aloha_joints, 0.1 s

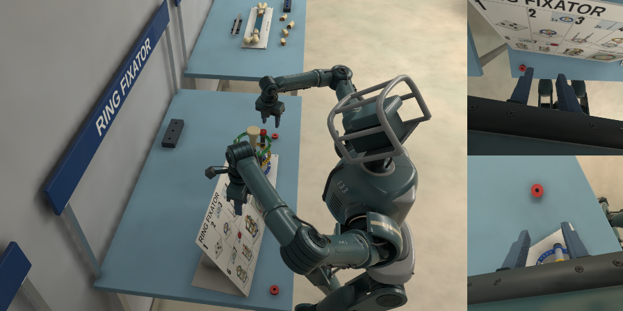R joints 127 77 -119 108 -86 102 139, 384 -429 144, -6 -16 -99, -94 35 0, 49. L joints 138 36 -111 97 -52 96 46, 411 159 302, 0 0 -100, -16 -99 0, 36. Torso joints 352. Base. Camera 270 914 1245, 15 -71 -69, -98 -18 -3
[2.417, 0.625, -1.939, 1.691, -0.900, 1.668, 0.810, 0.33, 2.213, 1.337, -2.073, 1.883, -1.509, 1.777, 2.424, 0.45, 0.352, 0.000, 0.000, 0.000]

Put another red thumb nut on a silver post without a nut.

[2.417, 0.624, -1.939, 1.691, -0.901, 1.668, 0.810, 0.33, 2.148, 1.409, -2.118, 1.905, -1.677, 1.732, 2.248, 0.45, 0.352, 0.000, 0.000, 0.000]
